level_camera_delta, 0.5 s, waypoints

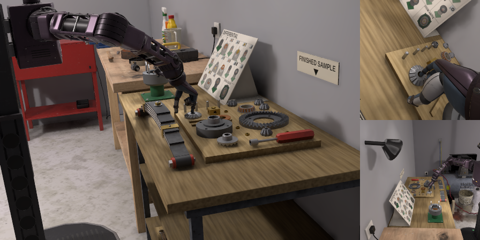R -16 458 1540, -16 98 -10, 82 19 54, 38, tips 13 5 105, 12 74 105, 5 36 62, -9 34 55, -17 33 50. Base. Camera 514, -2 31 95, 100 7 0

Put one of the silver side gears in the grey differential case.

R501527500500500500500t500500500i500499500m500500500r500500501l500500500 B500500500
